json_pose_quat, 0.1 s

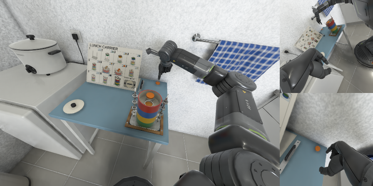R 546 -492 946, 0 1 -100, 58 -82 -1, 36, tips 15 11 125, 15 81 125, 6 43 74, -10 40 66, -21 39 59. L 394 336 1102, 0 -1 -100, -25 97 -1, 5, tips 15 -32 124, 15 -62 126, 6 -43 74, -10 -40 66, -22 -39 59. Base. Head -31 35. Camera 143 -46 1282, 61 -43 -67, -52 -85 8
{"right": {"position": [0.546, -0.492, 0.946], "rotation": [0.005, -0.953, -0.302, -0.001], "gripper": 0.036, "thumb": [0.015, 0.011, 0.125], "index": [0.015, 0.081, 0.125], "middle": [0.006, 0.043, 0.074], "ring": [-0.010, 0.040, 0.066], "little": [-0.021, 0.039, 0.059]}, "left": {"position": [0.394, 0.336, 1.102], "rotation": [0.000, 0.128, -0.992, 0.003], "gripper": 0.005, "thumb": [0.015, -0.032, 0.124], "index": [0.015, -0.062, 0.126], "middle": [0.006, -0.043, 0.074], "ring": [-0.010, -0.040, 0.066], "little": [-0.022, -0.039, 0.059]}, "base": [0.000, 0.000, 0.000], "head": [-0.548, 0.604]}

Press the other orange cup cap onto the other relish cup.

{"right": {"position": [0.583, -0.527, 0.908], "rotation": [0.001, -0.987, -0.162, -0.004], "thumb": [0.014, 0.012, 0.124], "index": [0.015, 0.083, 0.125], "middle": [0.006, 0.043, 0.075], "ring": [-0.010, 0.040, 0.067], "little": [-0.021, 0.039, 0.060]}, "left": {"gripper": 0.006, "middle": [0.006, -0.044, 0.074], "ring": [-0.010, -0.040, 0.067], "little": [-0.021, -0.039, 0.060]}, "base": [0.000, 0.000, 0.001]}
